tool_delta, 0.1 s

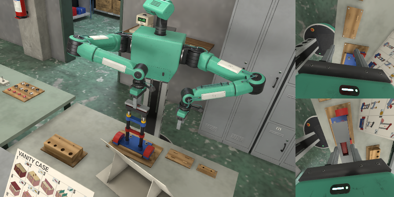R 19 776 1105, 0 100 0, -47 0 -88, 36. L 292 901 1112, -1 100 1, -46 0 -89, 60. Base. Camera 1141, 6 55 83, 99 -10 0

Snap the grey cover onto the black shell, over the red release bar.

R500499506500500500490 L500499500 B500500500
